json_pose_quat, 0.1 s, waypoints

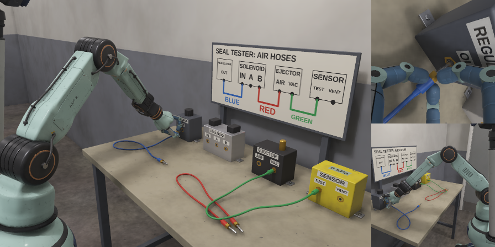R 633 228 891, 69 -2 -72, 35 -87 36, 13, tips 0 -15 132, 13 7 131, -12 7 132. Base. Camera -160 -843 1388, 59 75 -32, 79 -62 0
{"arm": {"position": [0.633, 0.228, 0.891], "rotation": [0.104, 0.898, 0.236, 0.358], "gripper": 0.013, "thumb": [0.000, -0.015, 0.132], "index": [0.013, 0.007, 0.131], "middle": [-0.012, 0.007, 0.132]}, "base": [0.000, 0.000, 0.000]}

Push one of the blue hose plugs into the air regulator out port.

{"arm": {"position": [0.636, 0.227, 0.896], "rotation": [0.105, 0.897, 0.236, 0.360], "gripper": 0.000, "thumb": [0.000, -0.010, 0.130], "index": [0.012, 0.005, 0.130], "middle": [-0.007, 0.001, 0.128]}}
